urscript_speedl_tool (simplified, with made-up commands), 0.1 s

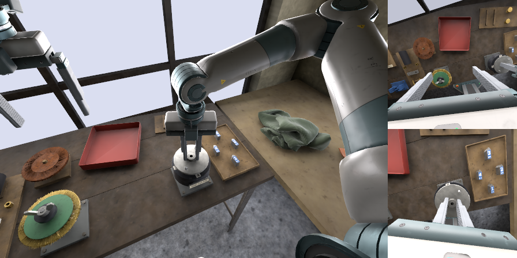R -7 457 328, 0 100 0, 100 0 3, 26. L -325 265 304, 0 100 0, 96 0 29, 128. Base. Camera 1388, 0 72 70, 100 0 0

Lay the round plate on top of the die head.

right: speedl(in_tool([-0.001, 0.003, 0.010, 0.00, 0.00, 0.00]), a=5)
right: rq_move(180)
left: speedl(in_tool([0.000, 0.000, 0.000, 0.00, 0.00, 0.00]), a=5)
left: rq_move(0)
set_base([0.000, 0.000, 0.00])
